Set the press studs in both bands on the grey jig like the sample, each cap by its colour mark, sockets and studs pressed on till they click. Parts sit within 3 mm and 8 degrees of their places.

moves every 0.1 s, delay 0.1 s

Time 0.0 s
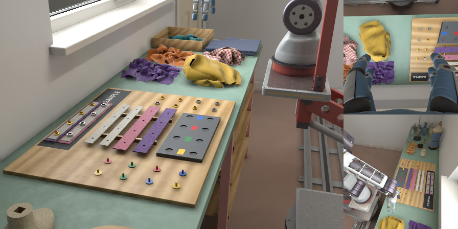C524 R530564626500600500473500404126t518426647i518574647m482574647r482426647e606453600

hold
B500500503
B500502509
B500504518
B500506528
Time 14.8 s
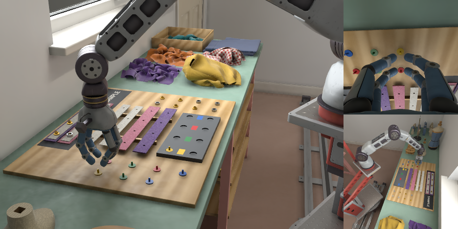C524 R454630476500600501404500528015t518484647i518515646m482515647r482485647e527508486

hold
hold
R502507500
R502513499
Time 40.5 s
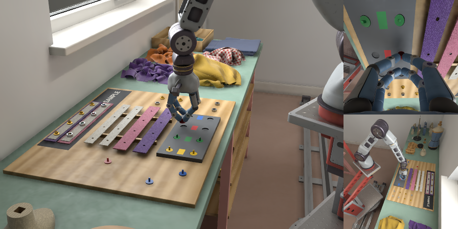C524 R510627541505599516404500528002t519493647i518511647m482507646r482495646e549482519

R500506501502500500500
hold
hold
hold
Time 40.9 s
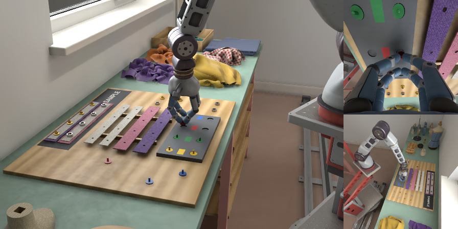C524 R510630542505598519404500528002t519493647i518511647m482507646r482495646e548483519

R501502500
R502504500
R502505500
R500505500
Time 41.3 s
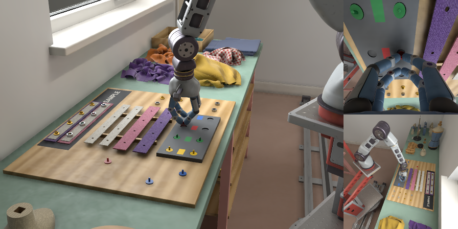C524 R511631542505598519404500528002t519493647i518511647m482507646r482495646e547484519

R499503498
R499501497t500503499i500496499m500497499r500503499
R500501498t500501500i500499500m500499500r500501500
Rt500499500i500501500m500501500r500499500
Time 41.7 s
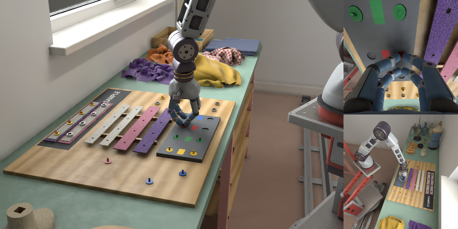C524 R511632541505598519404500528002t519493647i518511647m482508646r482494647e546485519

hold
Rt500499500i500501500m500501500r500499500
Rt500499500i500501500m500501500r500499500
Rt500497500i500503500m500503500r500497500
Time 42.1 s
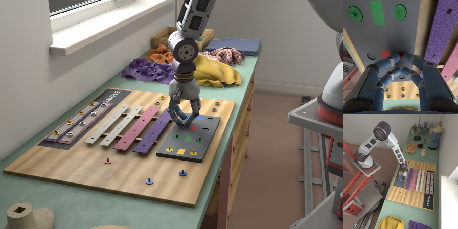C524 R511632541505598519404500528005t519491647i518512647m482509646r482493647e546485519

Rt500493500i500506500m500506500r500492500
R500499500i500505500r500492500
R500496500i500502500
R499492499499500500500i500499500
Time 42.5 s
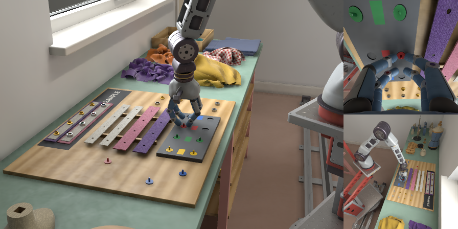C524 R511631541505598518404500528016t519485647i518517647m482515646r482485647e547484518

R496491496498500500500m500501500
R490492491498500501500
R483495484498500501500
R475498477497500501500
